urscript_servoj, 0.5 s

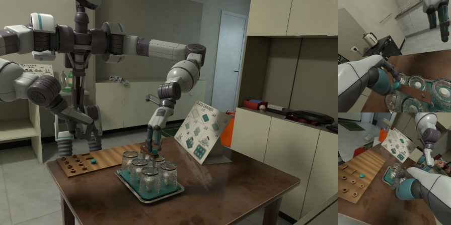R joints 84 55 -88 110 100 -52 -46, 567 -132 194, 0 -1 -100, -1 100 -1, 0, tips 44 96 117, 40 136 150, 7 50 80. L joints 99 52 -108 107 64 -32 24, 679 144 184, 4 -3 -100, -72 69 -5, 0, tips 7 -47 153, 39 -72 155, 9 -56 86. Torso joints 536. Base. Camera 1494 -330 572, -81 53 -24, 53 85 7
servoj([1.4729, 0.9649, -1.5315, 1.9178, 1.7460, -0.9132, -0.8015]) # right
rq_move(255) # right
set_thumb([0.044, 0.096, 0.117]) # right
set_index([0.040, 0.136, 0.150]) # right
set_middle([0.007, 0.050, 0.080]) # right
servoj([1.7300, 0.9153, -1.8909, 1.8658, 1.1145, -0.5557, 0.4114]) # left
rq_move(255) # left
set_thumb([0.007, -0.047, 0.153]) # left
set_index([0.039, -0.072, 0.155]) # left
set_middle([0.009, -0.056, 0.086]) # left
set_torso([0.536])
set_base([0.000, 0.000, 0.0000])

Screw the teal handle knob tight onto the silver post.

set_thumb([0.044, 0.095, 0.117]) # right
servoj([1.7290, 0.9147, -1.8912, 1.8644, 1.1133, -0.5547, 0.4113]) # left
rq_move(225) # left
set_thumb([0.020, -0.035, 0.153]) # left
set_index([0.026, -0.084, 0.155]) # left
set_base([0.000, 0.000, 0.0001])
